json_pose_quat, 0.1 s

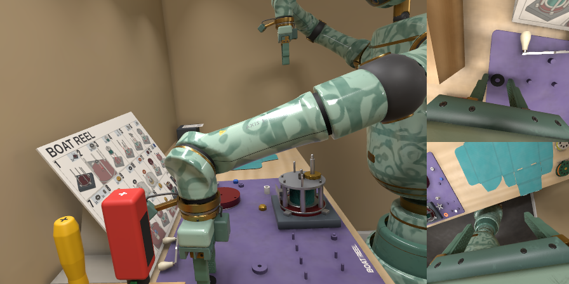R 391 -238 371, 0 0 -100, 0 -100 0, 110. L 569 508 20, 1 1 -100, 1 -100 -1, 39. Base. Camera 446 907 358, 21 -95 -24, -98 -19 -10
{"right": {"position": [0.391, -0.238, 0.371], "rotation": [0.001, -1.000, 0.000, 0.001], "gripper": 0.110}, "left": {"position": [0.569, 0.508, 0.020], "rotation": [0.003, -1.000, -0.006, -0.004], "gripper": 0.039}, "base": [0.000, 0.000, 0.000]}

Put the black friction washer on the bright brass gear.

{"left": {"position": [0.569, 0.509, 0.019], "rotation": [0.004, -1.000, -0.006, -0.008], "gripper": 0.036}}
